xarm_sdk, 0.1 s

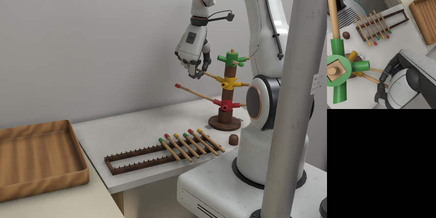R 593 -319 188, 14 -52 -84, -9 84 -54, 0, tips 24 54 155, 26 78 157, 9 64 89, -14 61 80, -31 60 72. Base. Camera -327 658 617, 70 -59 -40, -64 -77 2
arm.set_servo_cartesian([593.2, -318.6, 188.2, -147.5, 4.0, -171.5])
arm.set_gripper_position(0)
arm.move_thumb(24.1, 53.8, 155.0)
arm.move_index(25.9, 77.9, 157.5)
arm.move_middle(9.2, 63.9, 88.8)
arm.move_ring(-14.0, 61.4, 79.8)
arm.move_little(-31.0, 59.8, 72.1)
base.move(0.0, 0.0, 0.0)

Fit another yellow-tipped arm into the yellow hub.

arm.set_servo_cartesian([582.2, -321.7, 187.4, -147.9, 5.3, -171.2])
arm.set_gripper_position(3)
arm.move_thumb(26.5, 62.3, 151.0)
arm.move_index(27.2, 69.7, 153.2)
arm.move_middle(9.2, 64.0, 88.7)
arm.move_ring(-14.3, 60.9, 80.1)
arm.move_little(-30.4, 59.9, 72.3)
base.move(-0.1, 0.0, 0.0)
